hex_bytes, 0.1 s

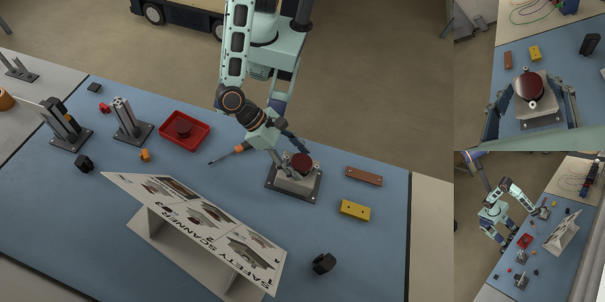R 205 665 383, 71 64 -28, -37 1 -93, 82. Base. Camera 1573, 0 84 53, 100 0 0

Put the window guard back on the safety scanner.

8617E87B68697B17A6689800800800
